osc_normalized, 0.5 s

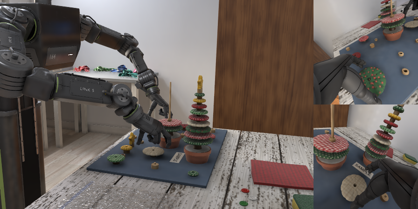R 535 -137 61, -5 33 -94, 98 18 1, 81, tips 12 -8 104, 19 86 105, 5 86 105, -8 34 56, -18 33 51. L 442 208 39, -6 -34 -94, -98 18 0, 81, tips 13 10 103, 20 -89 104, 6 -90 105, -8 -34 55, -18 -32 50. Base. Camera 843 -1085 409, -29 93 -22, 95 30 1

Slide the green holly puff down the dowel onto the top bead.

[0.000, 0.000, 0.000, 0.000, 0.000, 0.000, -1.00, 0.000, 0.000, 0.000, 0.000, 0.000, 0.000, 0.000, 0.000, 0.000, 0.000, 0.000, 0.000, 0.000, 0.000, 0.000, 0.002, -0.007, -0.022, 0.000, 0.000, 0.000, -0.48, 0.001, -0.074, 0.002, 0.000, 0.049, 0.004, 0.000, 0.048, 0.000, 0.000, 0.000, 0.000, 0.000, 0.000, 0.000, 0.000, 0.000, 0.000]
